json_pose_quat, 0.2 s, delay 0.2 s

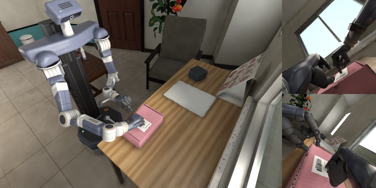R 628 -98 870, 14 48 -86, 25 83 50, 0, tips 21 44 80, 18 46 124, 6 44 74, -10 40 66, -22 39 60. L 539 -74 900, 86 -10 -50, -50 6 -86, 12, tips 15 -28 125, 16 -66 125, 6 -43 74, -10 -40 66, -21 -39 59. Base. Camera 935 -514 1621, -41 59 -70, 83 55 -2
{"right": {"position": [0.628, -0.098, 0.870], "rotation": [0.036, 0.138, 0.956, 0.257], "gripper": 0.000, "thumb": [0.021, 0.044, 0.080], "index": [0.018, 0.046, 0.124], "middle": [0.006, 0.044, 0.074], "ring": [-0.010, 0.040, 0.066], "little": [-0.022, 0.039, 0.060]}, "left": {"position": [0.539, -0.074, 0.900], "rotation": [0.333, -0.575, 0.648, -0.371], "gripper": 0.012, "thumb": [0.015, -0.028, 0.125], "index": [0.016, -0.066, 0.125], "middle": [0.006, -0.043, 0.074], "ring": [-0.010, -0.040, 0.066], "little": [-0.021, -0.039, 0.059]}, "base": [0.000, 0.000, 0.000]}

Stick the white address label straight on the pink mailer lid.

{"right": {"position": [0.605, -0.094, 0.883], "rotation": [0.037, 0.138, 0.956, 0.257], "thumb": [0.021, 0.045, 0.080], "index": [0.017, 0.047, 0.124]}, "left": {"position": [0.508, -0.028, 0.917], "rotation": [0.299, -0.555, 0.685, -0.366], "thumb": [0.015, -0.027, 0.125], "index": [0.015, -0.066, 0.125]}}
